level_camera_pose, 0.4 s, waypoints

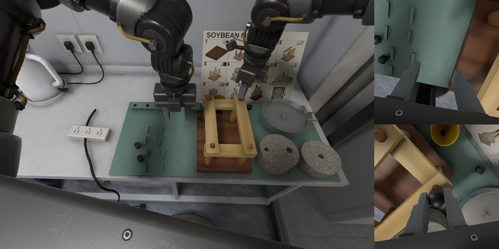R 191 417 427, 0 100 0, 53 0 85, 22. L -31 434 335, 0 100 0, 100 0 -2, 48. Base. Head 12 55. Camera 1379, 0 82 57, 100 0 0
R548604357500600500553500585022 L492608334500600500600500498048 B500500500 E500500

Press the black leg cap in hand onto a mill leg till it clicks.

R548605357499600500553500585000 L466611332500600500600500498048
